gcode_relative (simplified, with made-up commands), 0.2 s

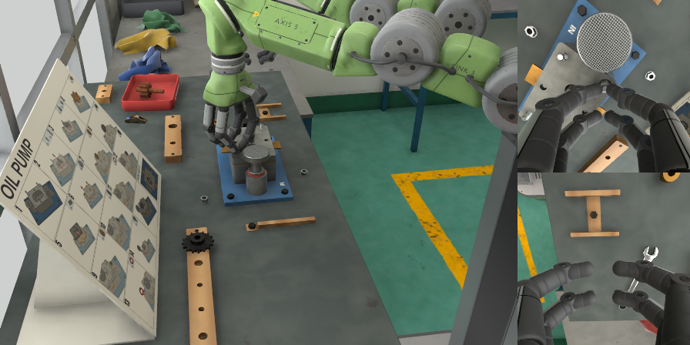R 445 -432 110, 0 0 -100, 100 1 0, 18, tips 18 -17 131, 18 17 130, -18 17 130, -18 -17 130. L 530 -78 90, 0 0 -100, 81 59 0, 3, tips 18 10 146, 18 -9 146, -18 -9 146, -18 9 146. Base. Camera 584 834 606, -10 -84 -54, -99 12 -2

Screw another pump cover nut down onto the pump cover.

T1 G91 G1 X0.0 Y0.0 Z0.0 A0.0 B0.0 C0.0 S18.1
T2 G91 G1 X4.7 Y5.0 Z-0.1 A0.1 B0.1 C21.6 S5.0
T2 M100 (thumb) 0.0 -2.9 0.3
T2 M100 (index) 0.0 5.1 0.8
T2 M100 (middle) 0.0 4.9 -0.4
T2 M100 (ring) 0.0 -5.9 -0.4
